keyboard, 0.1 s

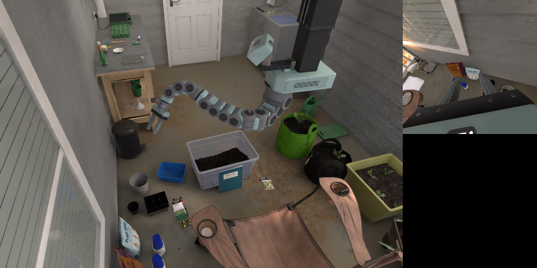R -303 1019 1185, -47 77 -44, -69 0 73, 50. Base. Camera 2032, 0 66 75, 100 0 0

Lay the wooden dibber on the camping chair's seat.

B 9 -30 -0.4
